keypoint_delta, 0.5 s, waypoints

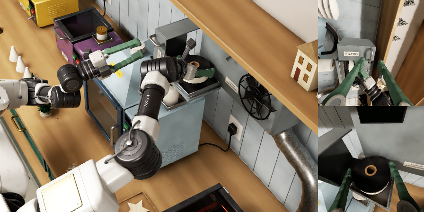R 174 1152 1371, 42 54 73, 87 0 -50, 113. L -25 1098 1388, 89 -24 38, -19 -97 -15, 42. Camera 1650, 3 70 71, 100 -4 0

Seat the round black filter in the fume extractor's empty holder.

R500524500510499496493499505 L500500499500499500500499500
